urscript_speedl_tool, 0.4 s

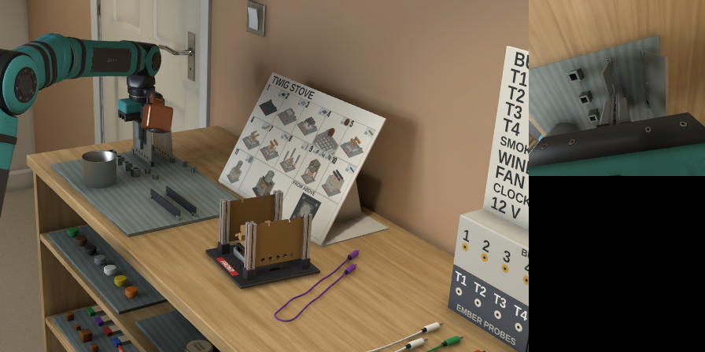R -286 741 2094, 0 100 0, 84 0 54, 1. Base. Camera 795, 2 36 93, 100 -4 0

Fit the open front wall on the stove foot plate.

speedl(in_tool([-0.054, -0.007, -0.074, 0.00, 0.00, 0.00]), a=5)
rq_move(255)
set_base([0.000, 0.000, 0.000])
